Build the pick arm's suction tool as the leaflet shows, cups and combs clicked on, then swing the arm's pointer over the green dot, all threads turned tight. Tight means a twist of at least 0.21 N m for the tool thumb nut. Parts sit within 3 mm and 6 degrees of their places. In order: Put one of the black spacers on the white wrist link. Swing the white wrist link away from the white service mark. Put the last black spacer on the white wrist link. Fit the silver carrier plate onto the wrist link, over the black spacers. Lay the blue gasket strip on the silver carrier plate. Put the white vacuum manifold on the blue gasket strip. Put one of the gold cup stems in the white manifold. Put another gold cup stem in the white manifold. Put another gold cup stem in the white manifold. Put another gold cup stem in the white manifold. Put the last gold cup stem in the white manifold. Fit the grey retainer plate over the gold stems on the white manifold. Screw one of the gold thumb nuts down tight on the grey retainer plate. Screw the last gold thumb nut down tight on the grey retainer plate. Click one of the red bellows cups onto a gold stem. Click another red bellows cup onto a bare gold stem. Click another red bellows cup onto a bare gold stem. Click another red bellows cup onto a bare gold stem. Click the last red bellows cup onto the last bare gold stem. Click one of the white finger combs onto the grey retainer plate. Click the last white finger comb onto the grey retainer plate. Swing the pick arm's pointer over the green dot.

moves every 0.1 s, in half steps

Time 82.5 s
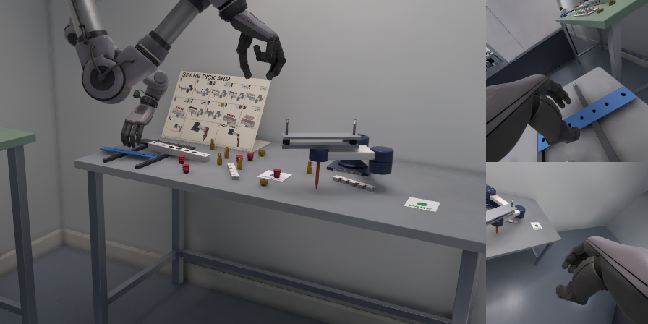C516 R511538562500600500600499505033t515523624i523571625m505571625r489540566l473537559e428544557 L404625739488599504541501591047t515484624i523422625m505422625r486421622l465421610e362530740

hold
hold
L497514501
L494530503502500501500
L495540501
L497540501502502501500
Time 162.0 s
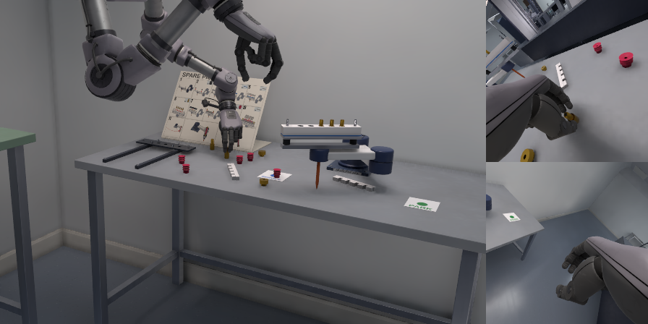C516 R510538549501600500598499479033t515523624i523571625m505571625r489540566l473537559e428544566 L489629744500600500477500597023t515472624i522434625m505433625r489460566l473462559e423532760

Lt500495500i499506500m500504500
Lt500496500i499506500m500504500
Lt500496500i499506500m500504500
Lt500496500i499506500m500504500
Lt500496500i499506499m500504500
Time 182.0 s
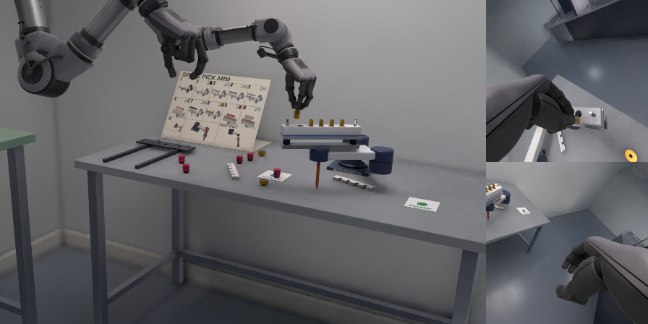C516 R470538554501600500598499479033t515523624i523571625m505571625r489540566l473537559e388545571 L544572660500600500432500573002t515462624i521448624m505443626r488457555l472460551e449525689

L519498467
hold
L500502500
L500502500
hold
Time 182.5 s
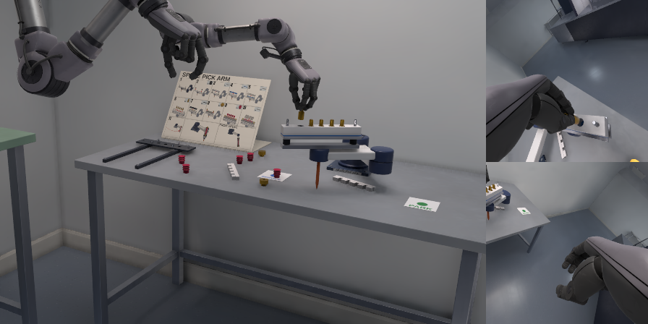C516 R470538554501600500598499479033t515523624i523571625m505571625r489540566l473537559e388544571 L546573657500600500431500573002t515462624i521448624m505443625r488457555l472460551e451522686

hold
hold
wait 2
L501512498
L501522498
L501518498
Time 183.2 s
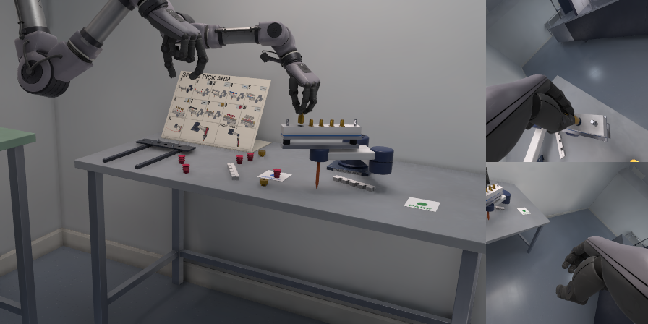C516 R470538554501600500598499479033t515523624i523571625m505571625r489540566l473537559e388544571 L546576657500600500431500573002t515462624i521448624m505443625r488457555l472460551e452522687

L500512500
L500510500
L500512500
hold
hold
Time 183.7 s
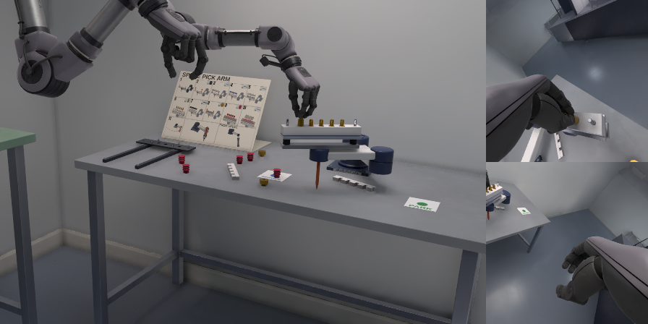C516 R470538554501600500598499479033t515523624i523571625m505571625r489540566l473537559e388544571 L546578657500600500431500573002t515462624i521448624m505443625r488457555l472460551e452521687

hold
hold
L500508500
L500516500
L499518502
L499518502
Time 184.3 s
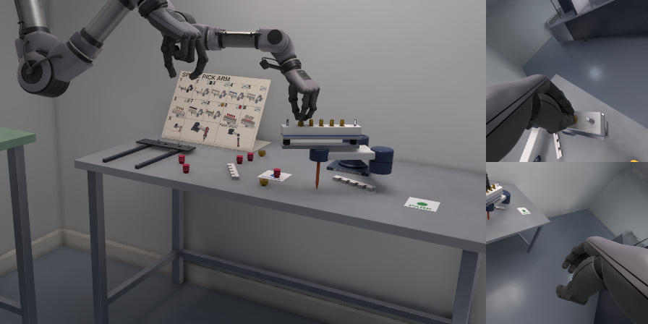C516 R470538554501600500598499479033t515523624i523571625m505571625r489540566l473537559e388544571 L546581657500600500431500573002t515462624i521448624m505443625r488457555l472460551e452521687

L500516500
L501510498
hold
hold
hold
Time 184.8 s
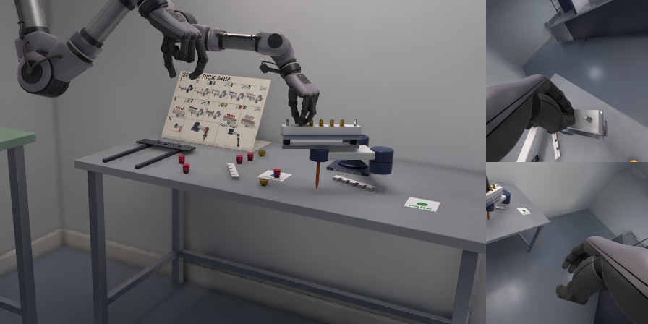C516 R470538554501600500598499479033t515523624i523571625m505571625r489540566l473537559e388544571 L546583657500600500431500573002t515462624i521448624m505443625r488457555l472460551e453520687

Lt500493498m500507497
Lt500497499i500501500m500503499
Lt500501500i500499500m500499500
hold
Lt500501500i500498500m500499500
Li500498500
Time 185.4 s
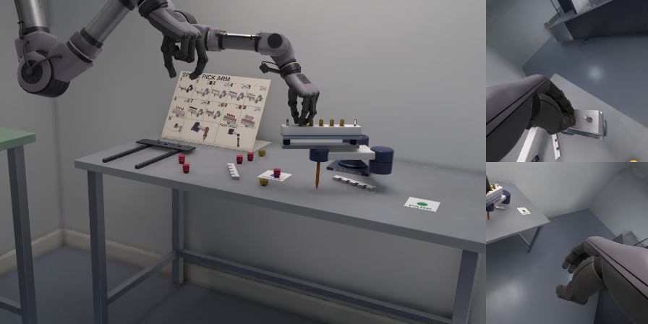C516 R470538554501600500598499479033t515523624i523571625m505571625r489540566l473537559e388544571 L546583657500600500431500573005t515464625i521447624m505441626r488457555l472460551e453521687

Lt500503500i500497500m500497500
Lt500507499i501492500m500493499r500501503l500501502
Lt500507500i501491501r500502506l500501504
Li501492501m500497500r500503507l500501504
Lt500502500r500501506l500501505
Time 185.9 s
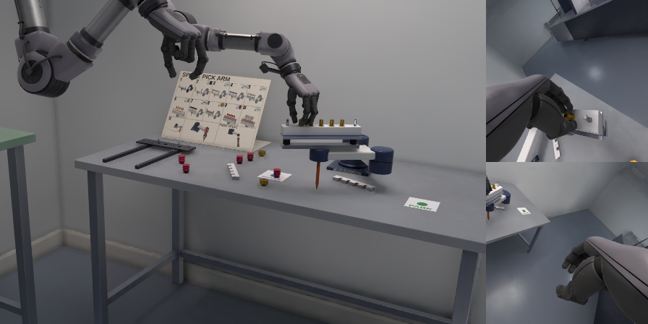C516 R470538554501600500598499479033t515523624i523571625m505571625r489540566l473537559e388544571 L546583657500600500431500573020t515471624i522437625m505434625r489460561l473461554e453521687

Lr500500504l500501504
Lr500500503l500501504
L500494500r500500502
L500486500
L500472500
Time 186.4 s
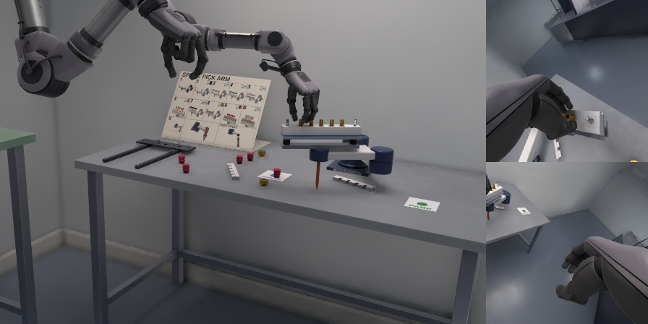C516 R470538554501600500598499479033t515523624i523571625m505571625r489540566l473537559e388544571 L546581657500600500431500573021t515471624i522435625m505435625r489460566l473462559e452521687

L500464500
L500466500
L500474500
hold
L500496500
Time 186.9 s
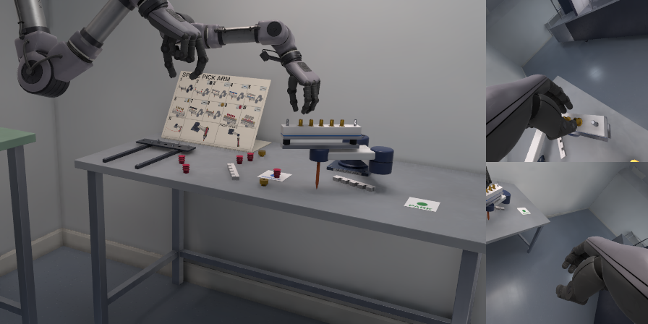C516 R470538554501600500598499479033t515523624i523571625m505571625r489540566l473537559e388544571 L546575657501600500431501573021t515471624i522435625m505435625r489460566l473462559e451522686

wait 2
Li500499500
Lt500504501i501494501m500498500r500500501
Lt500516503i502481503m500487502r500502513l501502506
Lt500530501i503470501m500474502r500493537l500500526
Lt500534498i503470498m500471501r497456553l496475546
Lt500525496i502479497m500473498r495439541l489445539
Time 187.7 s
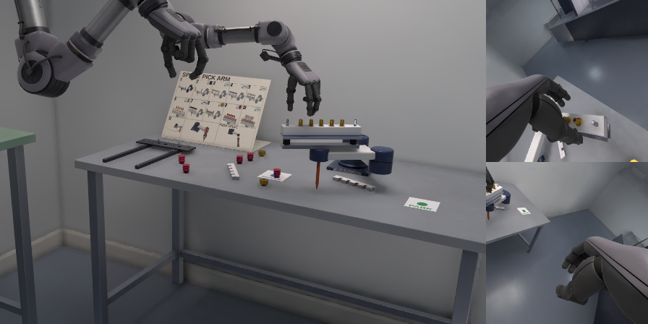C516 R470538554501600500598499479033t515523624i523571625m505571625r489540566l473537559e388544571 L546575657500600500431500573076t515499626i525406627m505411628r489451606l473461589e451522686

Li501489497m500483497r496449516l488442517
Lm500491498
Lr499487498l497486495
Lt500499501i500501501m500501500r500495499l499495498
Lt500491501i499508501m500505500r500504499l501503501
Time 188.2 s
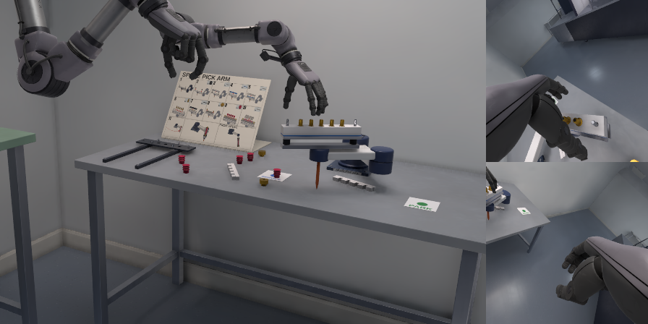C516 R470538554501600500598499479033t515523624i523571625m505571625r489540566l473537559e388544571 L546575657500600500431500573096t515512623i526395624m505394625r484396622l461402605e451522686

L499498502t500487501i499512501m500508500r501510500
L495496504500498500500t500487501i499512500m500510500r501511500l501505503
L491496508500496500500t500495500i500504500m500510500r500505500l501505502
L475502523499488502500t500496500i500504500m500505500r500504500l501505502
L455508546499478502500m500505500r500503500l500502501
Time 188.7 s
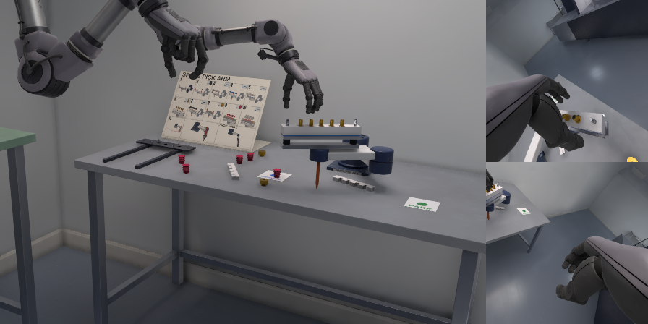C516 R470538554501600500598499479033t515523624i523571625m505571625r489540566l473537559e388544571 L544574658500600500430501571075t515498624i525408625m505407625r485408622l463410609e448526687

L439516562499470502500t500494500i500504500m500501500l500499500
L434520566499468502500t500499500i500501500m500501500r500501500
L434520566499468502500m500502500
L437522565499470502500t500502500
L436524567499470502500m500501500
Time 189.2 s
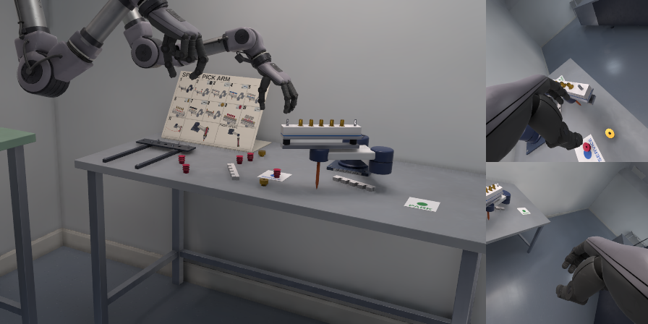C516 R470538554501600500598500479033t515523624i523571625m505571625r489540566l473537559e388544571 L526579676500600498411501546069t515495624i524411625m505410625r485410622l463411609e426543694

L437524565499470502500
L437526565499468502500
L436526562499468502500
L436526562499470502500
L438526563499470502500
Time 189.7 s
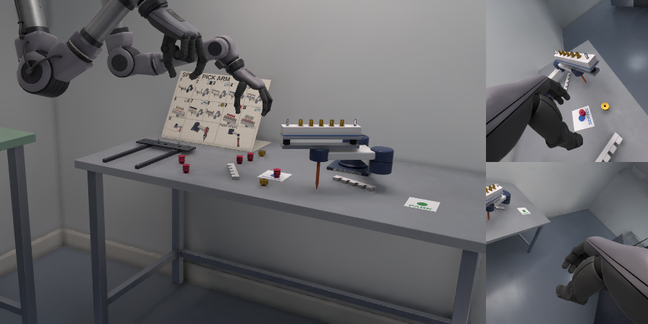C516 R470538554501600500598500479033t515523624i523571625m505571625r489540566l473537559e388544571 L510585692500600497402501521069t515495624i524411625m505411625r485410622l463411609e405551704

L437528565499470502500
L435528564499470502500
L435528564500468500500
L438528563498468499500
L439528562497470501500
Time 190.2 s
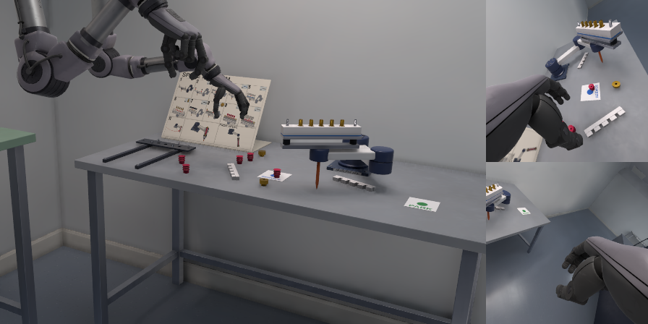C516 R470538554501600500598500479033t515523624i523571625m505571625r489540566l473537559e388544571 L491593711501600495401500489069t515495624i524411625m505410625r485410622l463411609e385552716

L438528563499470502500
L438528563500470500500
L436530562498470499500
L435530564498470499500
L435530564500468500500
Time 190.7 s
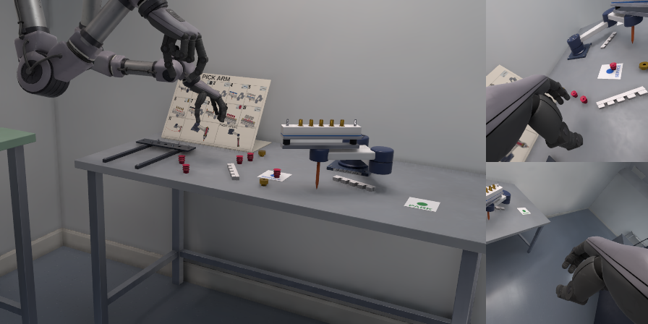C516 R470538554501600500598500479033t515523624i523571625m505571625r489540566l473537559e388544571 L475600726502600494407500464069t515495624i524411625m505410625r485410622l463411609e368547729

L435530564500468500500
L436530562498470499500
L438532563498470499500
L439532562500470500500
L436532562500468500500
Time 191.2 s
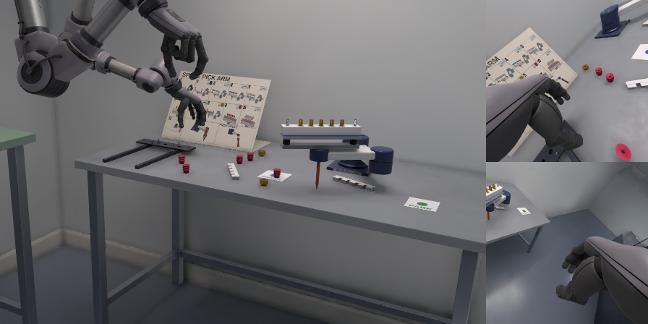C516 R470538554501600500598500479033t515523624i523571625m505571625r489540566l473537559e388544571 L456609745505600494423500436069t515495624i524411625m505410625r485410622l463411609e356539742

L436532562498468499500
L438534563498470499500
L439534562501470498500
L436538562501470498500
L438540559498470499500
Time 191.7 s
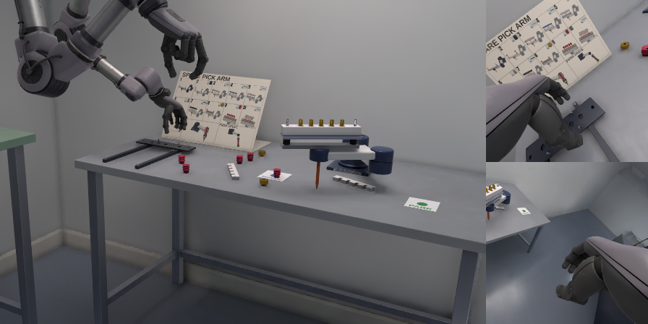C516 R470538554501600500598500479033t515523624i523571625m505571625r489540566l473537559e388544571 L440617760508600495443500418069t515495624i524411625m505410625r485410622l463411609e349531750

L454534547498476499500
L472524528500486500500
L487514511502494501500
L496506502
hold
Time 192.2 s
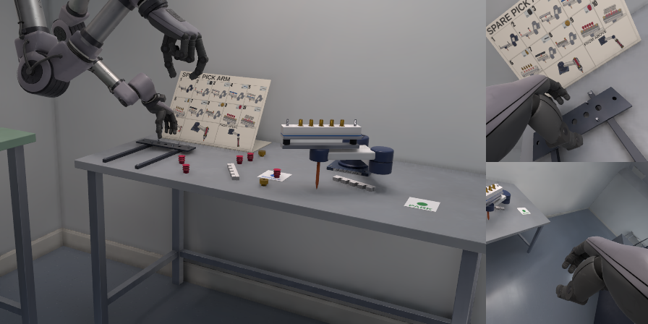C516 R470538554501600500598499479033t515523624i523571625m505571625r489540566l473537559e388544571 L431624769509599495455500411069t515495624i524411625m505410625r485410622l463411609e348529751

hold
hold
L502514501
L502528501499500497500
L502536501
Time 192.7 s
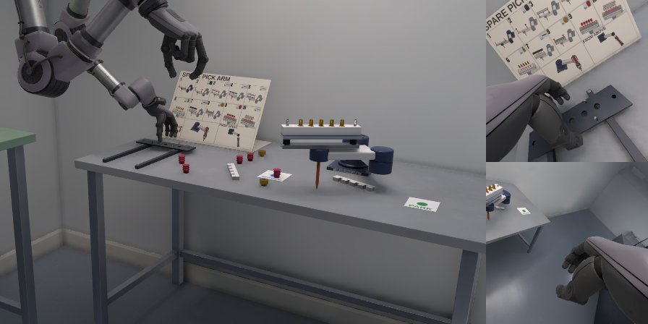C516 R470538554501600500598499479033t515523624i523571625m505571625r489540566l473537559e388544571 L431628769510599495455500411069t515495624i524411625m505410625r485410622l463411609e349531750

L502538501
L502532501
L500522500
L500512500
L500506500
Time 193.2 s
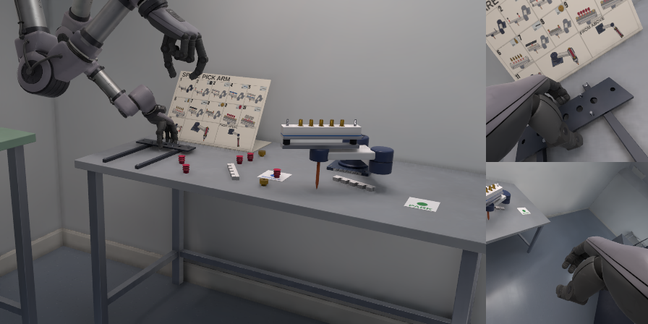C516 R470538554501600500598499479033t515523624i523571625m505571625r489540566l473537559e388544571 L432634769510599495455500411069t515495624i524411625m505410625r485410622l463411609e353535746

hold
hold
Lt500498500i500502500m500502500r500502500l500502500
Lt500494500i499506500m500505500r500505500l501505500
Lt500491500i499509500m500509500r501508500l502508500
Lt500489500i499510500m500510500r501510500l502509500
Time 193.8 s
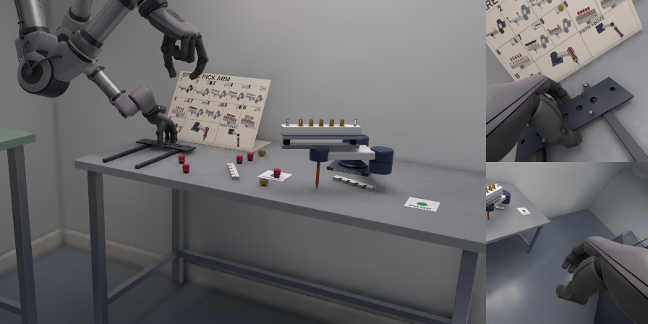C516 R470538554501600500598499479033t515523624i523571625m505571625r489540566l473537559e388544571 L431635769510599495455500411059t515490624i524417625m505415625r486415622l464416609e353535746

Lt500495500i500501500m500505500r500505500l501505500
Lt500494500i500503500m500501500l501504500
Lt502476496i499511499m500505499r500502500
Lt503461490i498520497m500510498r500505499l500501500
Lt504456486i498523495m500512497r500506499
Lt504456486i498526495m500515497l500501500
Ll501503500
Lt504457486
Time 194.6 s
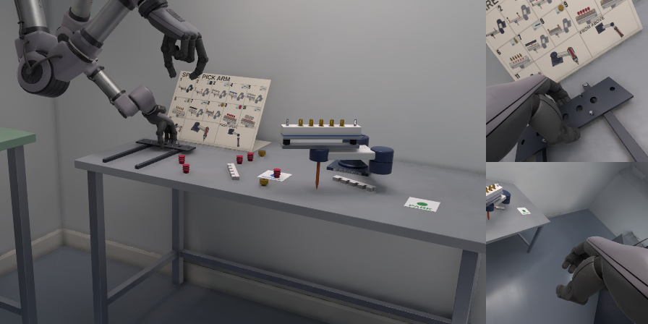C516 R470538554501600500598499479033t515523624i523571625m505571625r489540566l473537559e388544571 L431634769510599495455500411051t515486624i524420625m505419625r486419622l466425609e353535746

Lt504460488i498523495m500513497
L500498500t503466491i498519496m500511497r500505500l500502500
L500488500t502469493i499518497m500510498
L501476498500502500500t502471494i499517498r500504500l500501500
L505470496500506500500t502473494i499516498m500509498
L512466488500510500500t502473495i499515498
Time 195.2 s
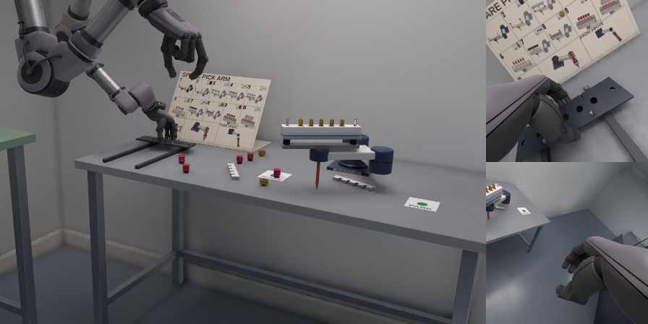C516 R470538554501600500598500479033t515523624i523571625m505571625r489540566l473537559e388544571 L432630769510599495454500411052t515487624i524420626m505419625r486419622l466426609e351533748

L530456469500526500500
L547446451500544500500t503469493i499517497m500510498
L555444442500552500500t503466492i499518497r500504499
L555446437500554500500t503464491i499520497m500511498r500505499l499500500
L556448435500556500500t503462489i498521496
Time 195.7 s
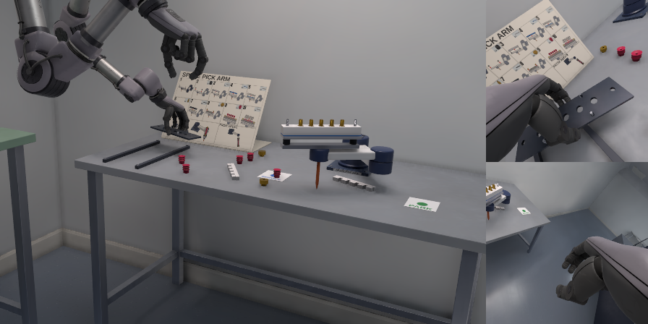C516 R470538554501600500598499479033t515523624i523571625m505571625r489540566l473537559e388544571 L442619758507599492427500431052t515487624i523420625m505419625r486419622l466426609e350530751

L557450438500556500500l499500500
L559450439498556499500l499501500
L557450438498556499500
L558452436500556500500t503465491i499520497l499501500
L558454436500554500500t503467492i499519497l499501500
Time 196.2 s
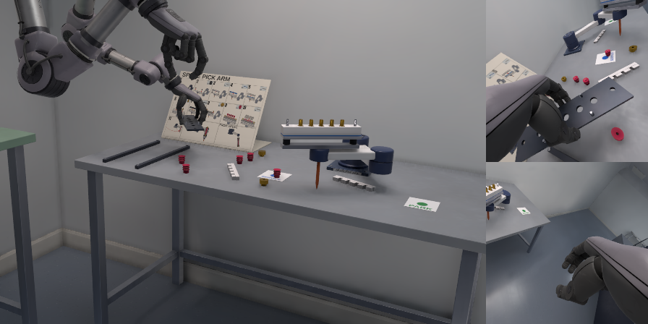C516 R470538554501600500598500479033t515523624i523571625m505571625r489540566l473537559e388545571 L459604739502599489402500483052t515486624i524420625m505419625r486419622l466426609e357532754

L558452436500556500500t503469493i499518497m500510498r500504500l499500500
L558452436500556500500t503470493i499517497m500509498l499500500
L558454436499556502500t503472494i499516497l499500500
L559452435499556502500l499501500
L559452435499556502500t502472494i499516498l499501500
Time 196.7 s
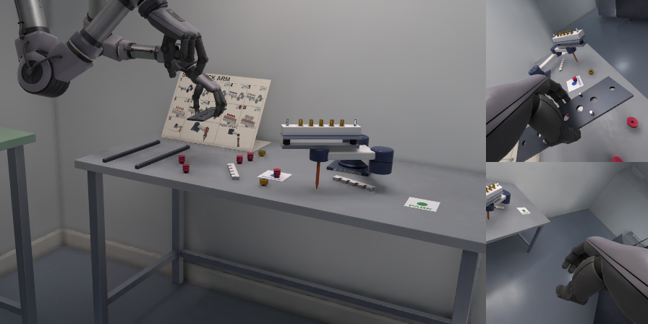C516 R470538554501600500598499479033t515523624i523571625m505571625r489540566l473537559e388545571 L474592721497599490406500534052t516487624i524420625m505419625r486419622l466426609e374539754

L559454435499556502500t502471494l500501500
L559454435500556500500t502469493i499517497
L559454435500556500500t502468492i499518497m500510498
L561454436499556502500t502467492i499519497
L561456436499556502500
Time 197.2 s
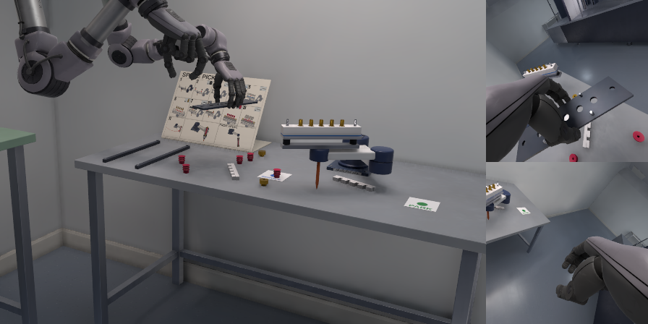C516 R470538554501600500598499479033t515523624i523571625m505571625r489540566l473537559e388545571 L489580704492599493436500577052t515487624i524420625m505419625r486419622l466426609e401546741

L551460444500548500500
L537470457500536500500
L522482474499522502500
L512490488500512500500
L503494495500504500500
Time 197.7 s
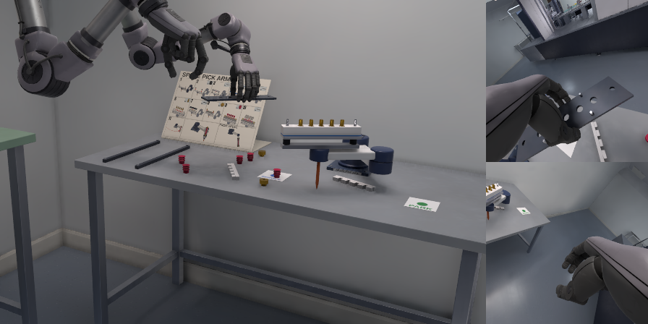C516 R470538554501600500598499479033t515523624i523571625m505571625r489540566l473537559e388545571 L498573694490599496462500592052t515486624i524420625m505419625r486419622l466426609e419545728

L501498498
hold
hold
B501500499
B507502495
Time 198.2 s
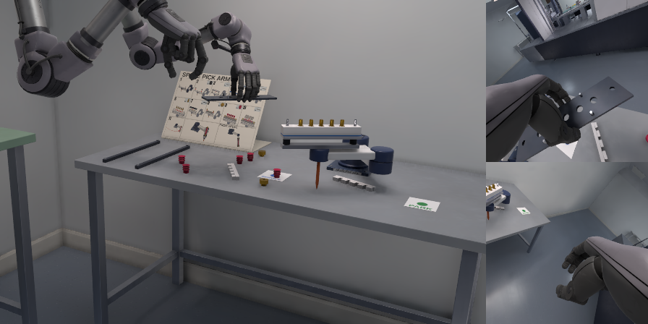C516 R470538554500600500598500479033t515523624i523571625m505571625r489540566l473537559e388544571 L499573694490599496462500593052t515486624i524420625m505419625r486419622l466426609e420545728

B519506488
B532511479
B543514470
B551516464
B556518460
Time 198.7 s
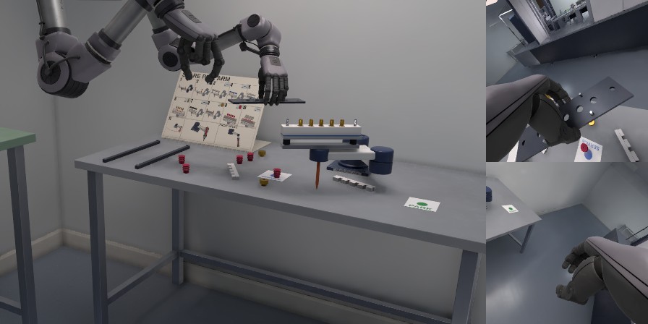C516 R481538546501600500595499469033t515523624i523571625m505571625r489540566l473537559e399544571 L524573682489599497472500596052t515486624i524420625m505419625r486419622l466426609e445545725

B558518459
B558518460
B552516464
B545514469
B534511476
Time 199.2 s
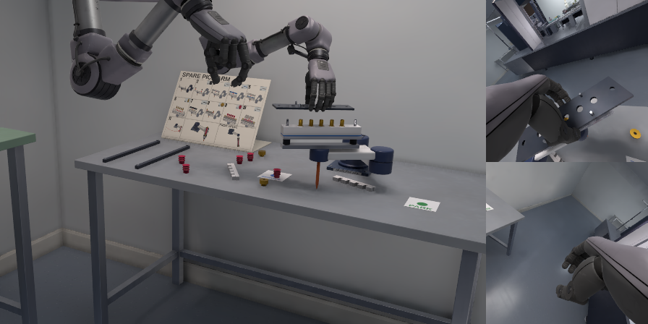C516 R495538534501600500590499456033t515523624i523571625m505571625r489540566l473537559e418544570 L556573663489599498485500599052t515486624i524420625m505419625r486419622l466426609e485545715

B522507484
B509503493
hold
hold
hold
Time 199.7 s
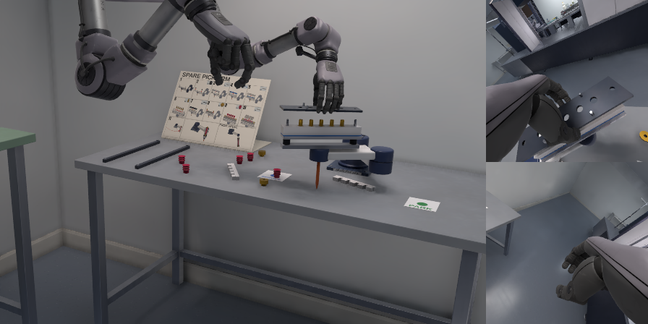C516 R496538532501600500589500455033t515523624i523571625m505571625r489540566l473537559e421544569 L560573660489599498487500599052t515486624i524420625m505419625r486419622l466426609e492545712

hold
hold
hold
L503508499
L504516500
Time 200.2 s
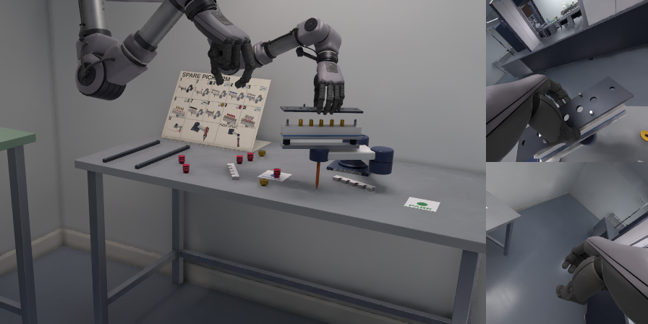C516 R496538532501600500589499455033t515523624i523571625m505571625r489540566l473537559e421544569 L560575660489599498487500599052t515486624i524420625m505419625r486419622l466426609e492545712

L503514499
L502508501
L500504500
hold
hold
hold
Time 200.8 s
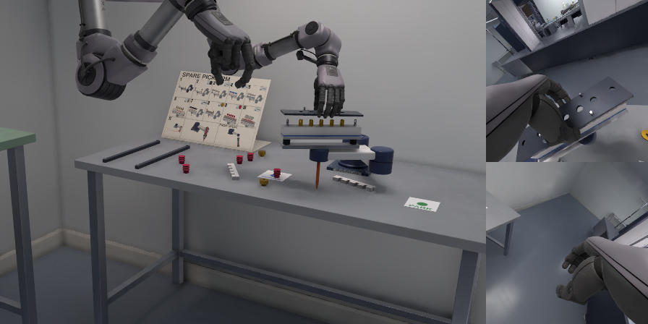C516 R496538532501600500589499455033t515523624i523571625m505571625r489540566l473537559e421544569 L560576660489599498487500599052t515486624i524420625m505419625r486419622l466426609e492545712

hold
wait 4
L502510501501500498500
L502520501500500496500
L501520498
L503512499
